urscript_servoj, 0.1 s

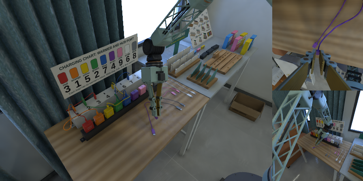R joints -10 49 95 29 63 -2, 702 264 98, -43 36 -83, -21 -93 -30, 11. Torso joints 90. Camera 370 715 744, 55 -51 -66, -69 -72 -2
servoj([-0.1709, 0.8512, 1.6642, 0.5058, 1.0970, -0.0335])
rq_move(238)
set_torso([0.090])

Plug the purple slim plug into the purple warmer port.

servoj([-0.1618, 0.8201, 1.6681, 0.5136, 1.0586, -0.2003])
rq_move(255)
